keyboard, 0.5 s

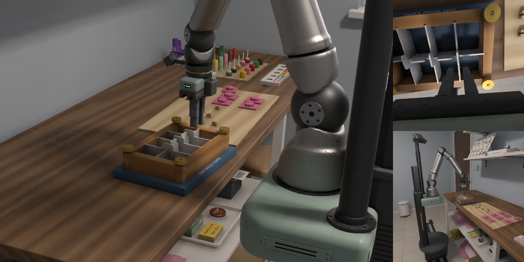R 20 530 1461, 0 100 0, 46 0 89, 16. Base. Camera 639, 1 36 93, 100 -4 0

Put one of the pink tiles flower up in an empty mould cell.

> r6
